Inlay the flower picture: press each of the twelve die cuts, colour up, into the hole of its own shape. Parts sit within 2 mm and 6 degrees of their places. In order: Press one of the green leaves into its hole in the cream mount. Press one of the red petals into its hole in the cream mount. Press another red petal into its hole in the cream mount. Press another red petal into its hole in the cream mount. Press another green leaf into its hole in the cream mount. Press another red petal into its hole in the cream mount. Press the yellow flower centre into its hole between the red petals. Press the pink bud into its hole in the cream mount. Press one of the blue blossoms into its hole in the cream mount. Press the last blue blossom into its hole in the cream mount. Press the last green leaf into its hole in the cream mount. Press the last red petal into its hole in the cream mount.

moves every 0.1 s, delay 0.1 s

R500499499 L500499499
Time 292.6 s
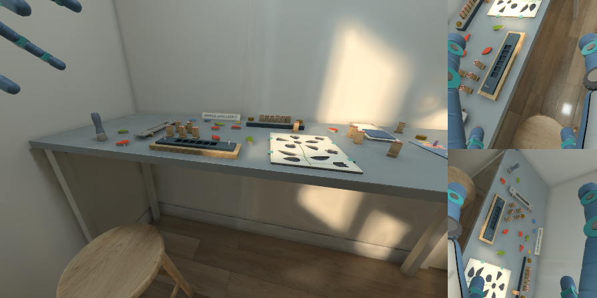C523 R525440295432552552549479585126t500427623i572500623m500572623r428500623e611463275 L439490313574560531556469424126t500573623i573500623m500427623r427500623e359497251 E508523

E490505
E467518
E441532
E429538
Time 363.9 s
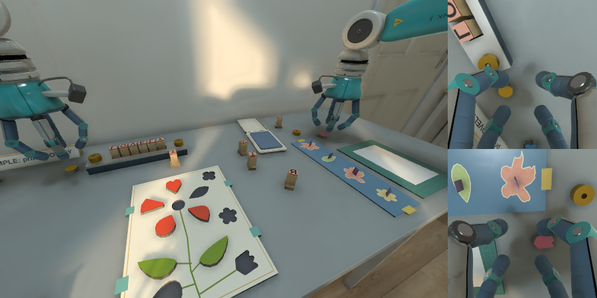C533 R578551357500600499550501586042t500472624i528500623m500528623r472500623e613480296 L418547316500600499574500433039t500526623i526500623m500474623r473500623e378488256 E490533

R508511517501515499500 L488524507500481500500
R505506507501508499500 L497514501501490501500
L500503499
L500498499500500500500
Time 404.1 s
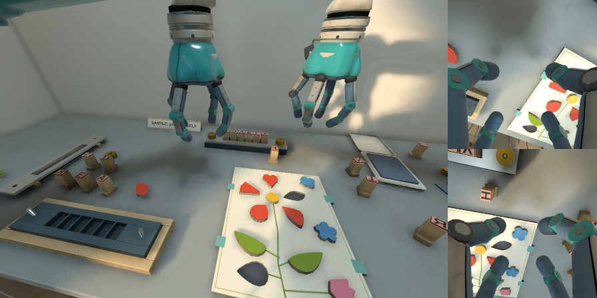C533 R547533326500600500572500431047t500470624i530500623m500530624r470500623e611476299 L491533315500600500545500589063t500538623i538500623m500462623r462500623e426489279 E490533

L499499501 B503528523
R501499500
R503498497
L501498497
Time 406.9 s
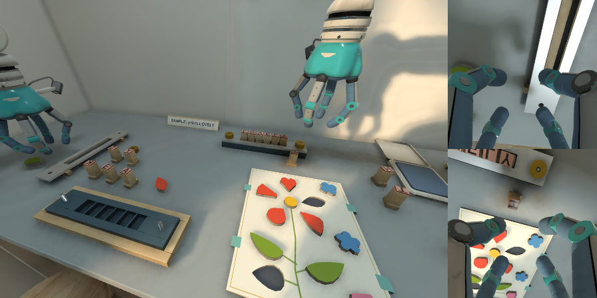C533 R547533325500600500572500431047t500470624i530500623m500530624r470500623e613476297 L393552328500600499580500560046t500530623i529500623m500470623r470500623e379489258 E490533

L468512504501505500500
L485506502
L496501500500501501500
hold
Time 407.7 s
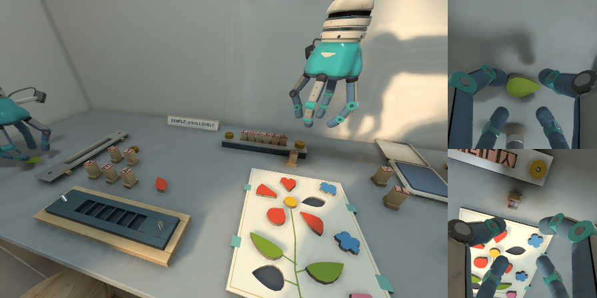C533 R547533325500600500572500431047t500470624i530500623m500530624r470500623e613476297 L380559330500600500583500556043t500528623i528500623m500472623r472500623e381492258 E490533

L499511498t500495500i495500500m500504500r505500500
L500505499t500495500i495500500m500504500r504500500
Lt500495500i495500500m500504500r505500500
Lt500495500i495500500m500504500r505500500
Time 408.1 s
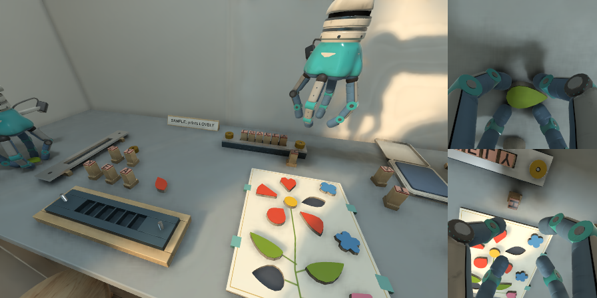C533 R547533325500600500572500431047t500470624i530500623m500530624r470500623e613476297 L380563329500600500581500558033t500522623i523500623m500476623r477500623e381493258 E490533

Lt500495500i495500500m500504500r505500500
Lt500499500i499500500m500504500r500500499
Lt500498499i498500499m500501500r502500499
Lt500494497i492500496m500507497r509500496
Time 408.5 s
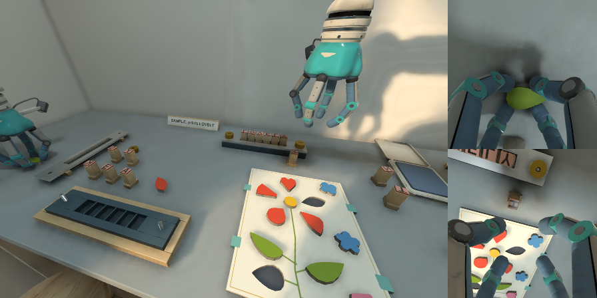C533 R547533325500600500572500431047t500470624i530500623m500530624r470500623e613476297 L380563329500600500581500558027t500519624i520500624m500479623r479500623e381493258 E490533

Lt500490495i486500493m500512494r514500494
Lt500489495i484500493m500515493r516500493
Lm500513494
L500496499
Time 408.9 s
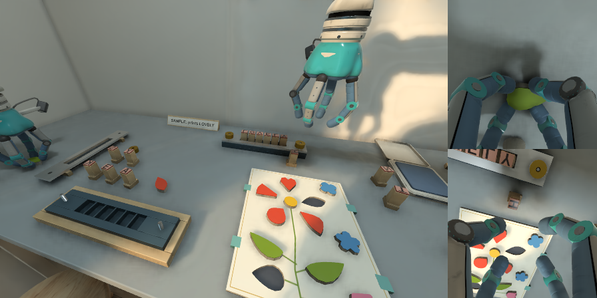C533 R547533325500600500572500431047t500470624i530500623m500530624r470500623e613476297 L380563329500600500581500558024t500518623i518500623m500481622r480500623e381493258 E490533

L500483499
L502467499i486500493
L511457495e488485492
L523455489500502500500
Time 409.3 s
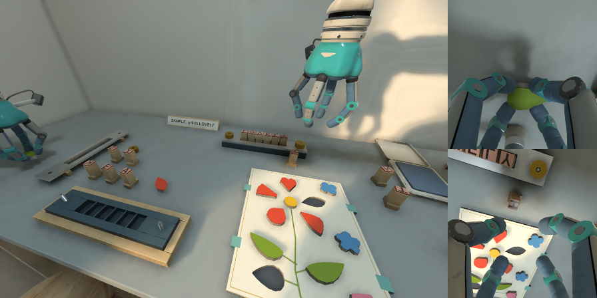C533 R547533325500600500572500431047t500470624i530500623m500530624r470500623e613476296 L381554329500600500581500558024t500518623i518500623m500480622r480500623e378488256 E490533

L537468482500510500500
L550482477500519500500
L555494474500528500500
L556498474499534500500
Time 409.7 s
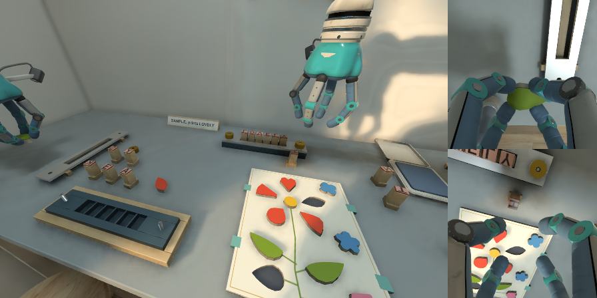C533 R547533325500600500572500431047t500470624i530500623m500530624r470500623e613476297 L395543322499600501589500546024t500518623i518500623m500480622r480500623e374486253 E490533

L557499474499537500500
L558499474500538499500
L557499474500538499500
L556499474500537500500
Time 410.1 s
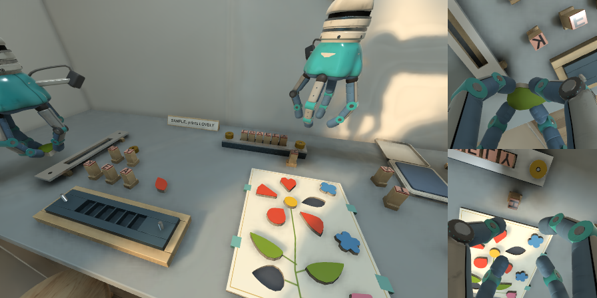C533 R547533325500600500572500431047t500470624i530500623m500530624r470500623e613476297 L423543310500600500599500486024t500518623i518500623m500480622r480500623e377487255 E490533

L556499475500537500500
L556498475500537500500
L556498474499537500500
L556499474499537500500
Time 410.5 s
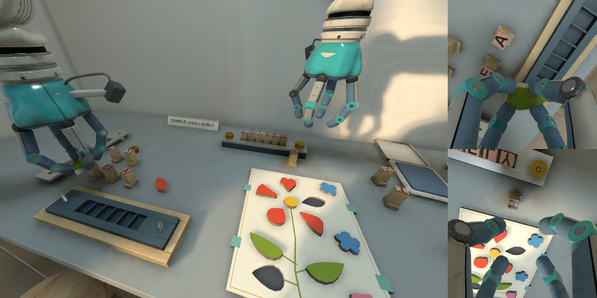C533 R547533325500600500572500431047t500470624i530500623m500530624r470500623e613476297 L448542299500600500576500435024t500518623i518500623m500480622r480500623e387489264 E490533

L557499474500538500500
L557499474500537500500
L557499474500537499500
L556499475500537499500
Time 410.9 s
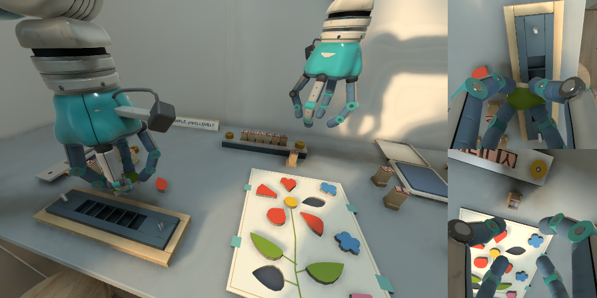C533 R547533325500600500572500431047t500470624i530500623m500530624r470500623e613476297 L473542288500600500528500404024t500518623i518500623m500480622r480500623e404491274 E490533

L556498474500537500500
L556499474500537500500i486501493m499513494r515501493
L556501474500537500500i486501493m499513494r515501493e555502508
L554504474500537499500i486501493m499513494r515501493
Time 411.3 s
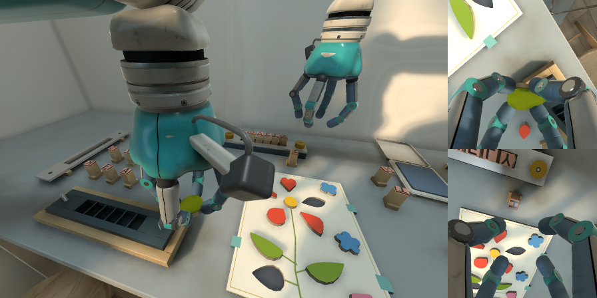C533 R547533325500600500572500431047t500470624i530500623m500530624r470500623e613476297 L497543277500600500472500404024t500518623i518500623m500481622r480500623e428490281 E490533

L549516477500537499500i486501493m499513494r515501493
L540529482500536500500i486501494m499513494r515501493
L523532490500530500500i486501494m498513494r515501493
L507528496500521499500i486501493m498513494r515501493
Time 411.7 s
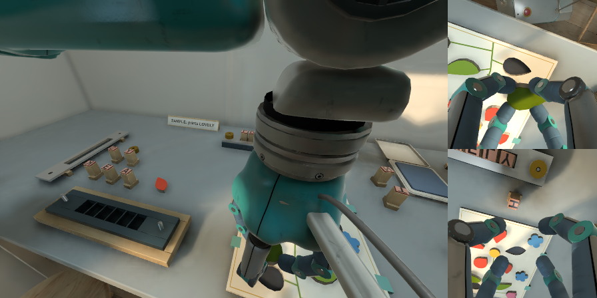C533 R547533325500600500572500431047t500470624i530500623m500530624r470500623e613476297 L515550269499600500430499428024t500518623i518500623m500481622r480500623e444492280 E490533

L500517499500511499500i486501493m498513494r515501493
Li486501493m498513494r515501493
Li486501493m498513494r515501493
Li486501493m498513494r515501493
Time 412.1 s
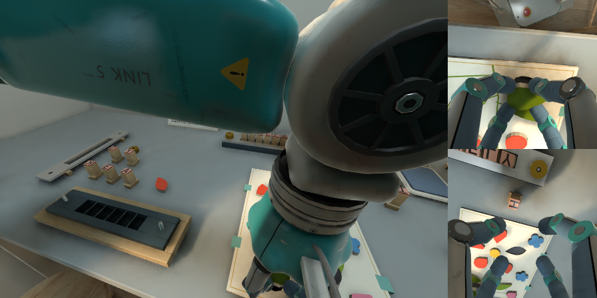C533 R547533325500600500572500431047t500470624i530500623m500530624r470500623e613476296 L517558268500600500417500444024t500518623i518500623m500481622r480500623e446495279 E490533

Li486502493m498513494r515502493
Li486502494m498513494r515502493
L499500500i486502494m498513494r515502493
L498503500i486502494m498513494r516502493
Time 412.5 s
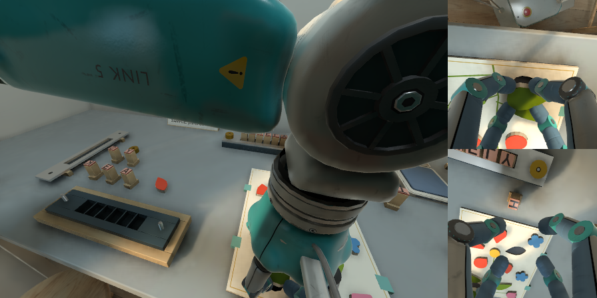C533 R547533325500600500572500431047t500470624i530500623m500530624r470500623e613476297 L517558268500600500417500444024t500518623i518500623m500481622r480500623e446495279 E490533

L498505500501499500500i486502493m498513494r515502493
L500506500i486502493m498513494r515502493
L500505500i486502493m498512494r515502493
L500504499i486502494m498512495r516502494
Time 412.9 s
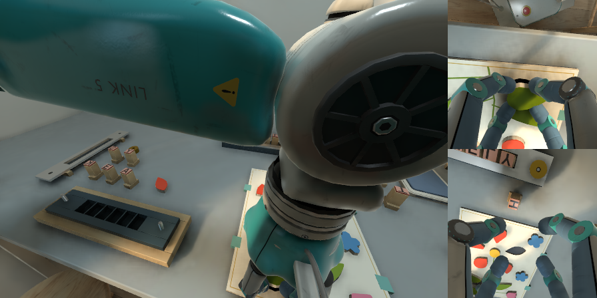C533 R547533325500600500572500431047t500470624i530500623m500530624r470500623e613476297 L516561269500600500418500443024t500518623i518500623m500481622r480500623e445496278 E490533

Lt500489495i486502494m498512495r516502493
Li486502494m498512495r515502494
Li486502493m498513494r515502493
Li486502493m498513494r515502493
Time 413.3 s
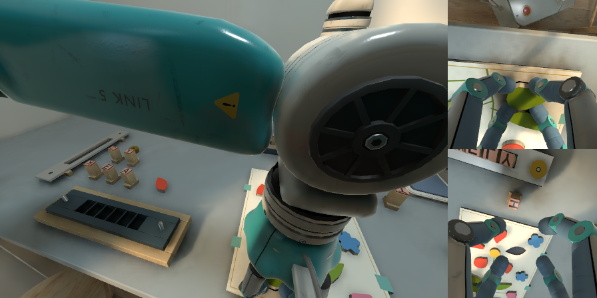C533 R547533325500600500572500431047t500470624i530500623m500530624r470500623e613476297 L516562269500600500418500443024t500518623i518500623m500480622r480500623e445496278 E490533

Li486502493m498512494r515502493
Lt500495498i493501497m499506498r508501497
L500499499t500501500i500500501m500500501r501500500
Lt500502500i501500500m500499500r499500500
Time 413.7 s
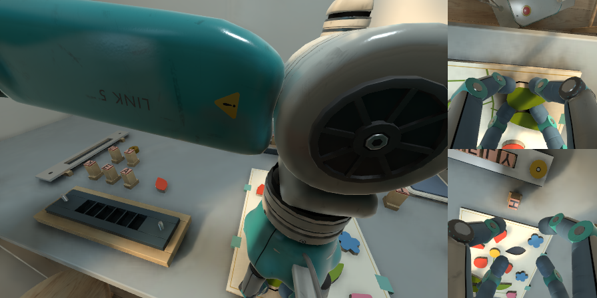C533 R547533325500600500572500431047t500470624i530500623m500530624r470500623e613476297 L516562269500600500418500443024t500518623i519500623m500480623r480500623e446496278 E490533

L500499500t500503500i502500500m500498500r497500500
Lt500503500i504500500m500496500r496500500
L500498499t500503500m500497500
L500494499i503500500m500499500r497500500
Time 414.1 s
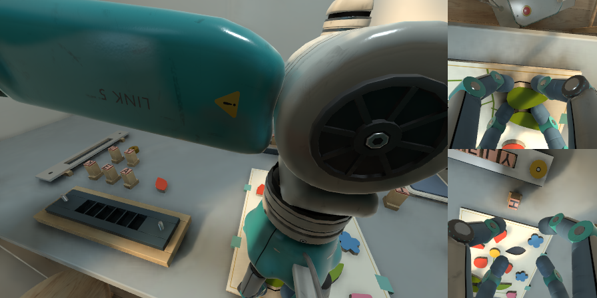C533 R547533325500600500572500431047t500470624i530500623m500530624r470500623e613476297 L516562269500600500418500443030t500521623i521500623m500478623r478500623e445496278 E490533

L500488499t500502500i503500500r499500500
L500487499i502500500
Lt500501500m500499500
hold
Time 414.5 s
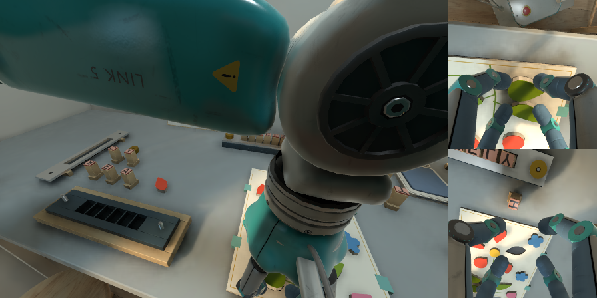C533 R547533325500600500572500431047t500470624i530500623m500530624r470500623e613476297 L516558269500600500418500443034t500524623i524500623m500476623r475500623e445494279 E490533

hold
L499498501t500491500i491500500m500508500r508500500
Lt500488500i488500500m500512500r512500500
L499498500t500488500i487500500m500512500r512500500
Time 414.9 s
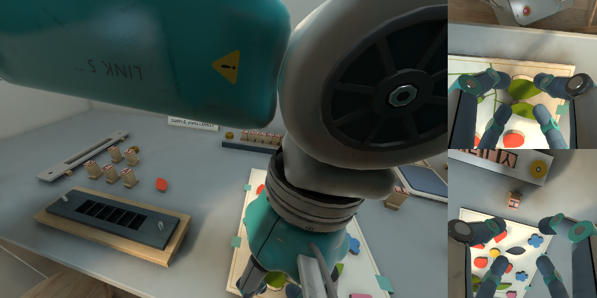C533 R547533325500600500572500431047t500470624i530500623m500530624r470500623e613476297 L516558269500600500418500443032t500522623i523500623m500477623r477500623e445494279 E490533

Lt500494500i494500500m500506500r506500500
Lt500496500i495500500m500506500r506500500
L500499500t500496498i494500497m500506497r506500497
L500501500t500499500i497500500m500503500r503500500
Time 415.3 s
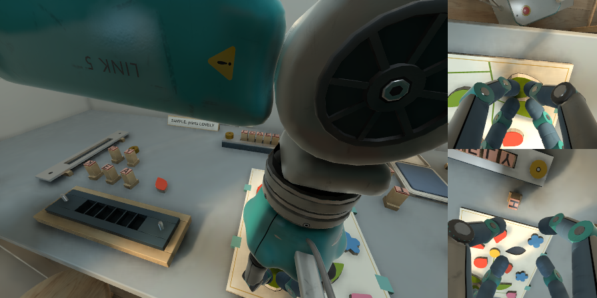C533 R547533325500600500572500431047t500470624i530500623m500530624r470500623e613476297 L516557269500600500418500443008t500510623i512500624m500488624r488500624e445494279 E490533

L500504500i499500500m500501500r501500500
L500507499e500507498
L500509499e500510497
L500509499
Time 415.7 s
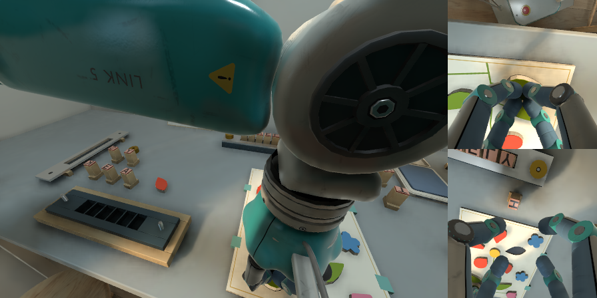C533 R547533325500600500572500431047t500470624i530500623m500530624r470500623e613476297 L516560269500600500418500443006t500510623i509500623m500490623r490500623e445496279 E490533

L500508499
L500509499
hold
hold
R489502498500504500500 L497494500t500510500i511500500m500490500r490500500
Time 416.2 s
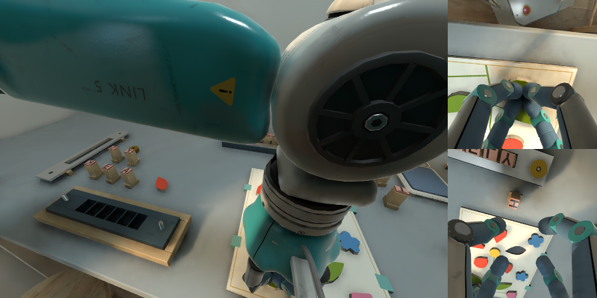C533 R547533325500600500572500431047t500470624i530500623m500530624r470500623e613476297 L516560269500600500418500443005t500510623i509500623m500491623r490500623e445496279 E490533

R476504495500509500500 L490481501t500521500i522500500m500479500r479500500
R465506492500512500500 L470474504500497500500t500520500i521500500m500479500r479500500
R459508490500515500500 L451476506500495500500t500511500i513500500m500487500r487500500
R456509490500516500500 L442480508500493500500i505500500
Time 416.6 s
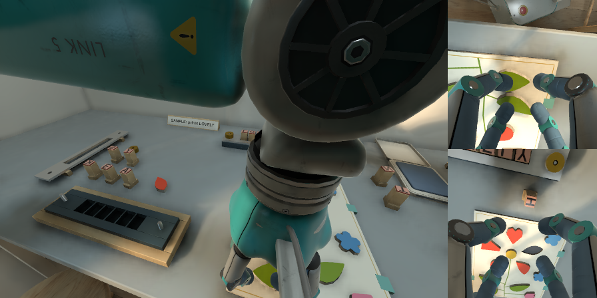C533 R536535323500600499562500421047t500470624i530500623m500530624r470500623e602480302 L507553270500600500420500440042t500529623i527500623m500473623r473500623e432491281 E490533

R456508490500517500500 L441484508500492500500r499500500e438492494
R456509490501517500500 L441486507500491500500
R455509489501516501500 L440486507500491500500
R456509490500516501500 L440486508500491500500
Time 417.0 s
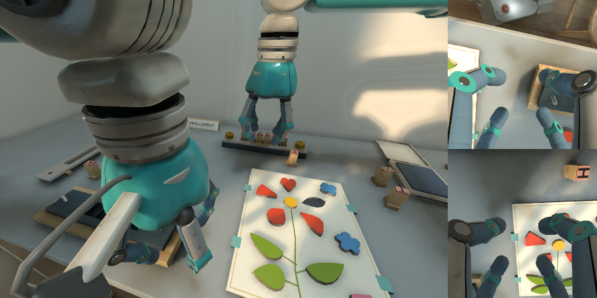C533 R517540319501600500540500408047t500470624i530500623m500530624r470500623e585485306 L481546274500600500428500431046t500530623i530500623m500470623r470500623e405486276 E490533

R457509490500517500500 L441486509500491501500
R456509490500516500500 L441486508500491501500
R456508489500516501500 L440486508500490500500
R456508489501516501500 L440486508500490500500
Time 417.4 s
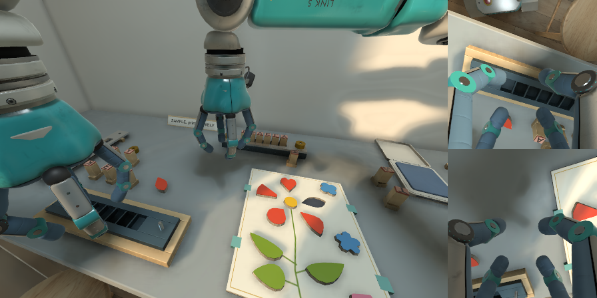C533 R497545315500600499516499401047t500470624i530500623m500530624r470500623e566489306 L455541278500600500438500422046t500530623i530500623m500470623r470500623e381478262 E490533

R456509490501516500500 L441486508500491500500
R456509490500517500500 L441486508500491500500
R458508490500516500500 L442486508500491501500
R466507492500513501500 L453488506500493501500
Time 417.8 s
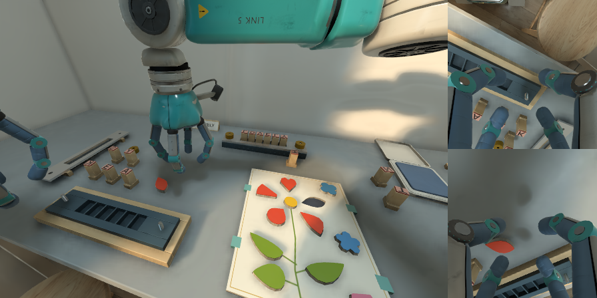C533 R478549311501600500491500400047t500470624i530500623m500530624r470500623e547492302 L429535282501600500450500413046t500530623i530500623m500470623r470500623e366470242 E490533

R476504494500509501500 L467492505500495500500
R488501497 L483495503
R496500499501501500500
R500499499 L500499499
